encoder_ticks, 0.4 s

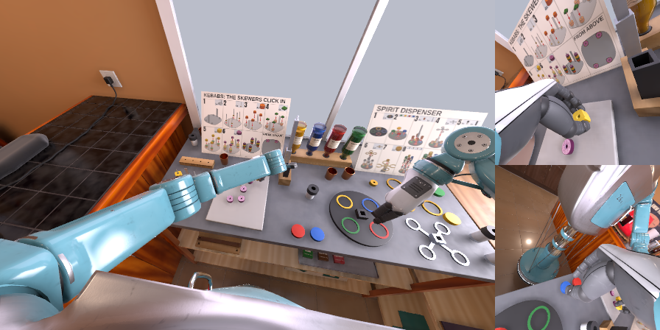R joints 42 59 -35 100 106 -105 -90, 347 -313 202, 0 0 -100, -59 81 0, 10, tips 15 29 124, 16 65 125, 6 44 74. L joints 54 -2 -69 60 9 -87 91, 548 29 58, 0 0 -100, -84 -54 0, 19, tips 15 -28 124, 22 -60 126, 4 -63 125. Torso joints 427. Base. Head 9 49. Camera 111 11 621, 65 10 -75, 15 -99 0
2528,2717,1649,3189,3251,854,1026,10,15,29,124,16,65,125,6,44,74,2665,2023,1263,2729,2150,1061,3080,19,15,-28,124,22,-60,126,4,-63,125,427,0,0,2048,2145,2602

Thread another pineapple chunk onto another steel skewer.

2528,2717,1649,3190,3251,854,1026,10,14,29,125,15,65,126,6,44,74,2645,2189,1284,2959,2188,1013,3026,4,16,-42,121,21,-51,123,4,-58,123,427,0,0,2048,2146,2602
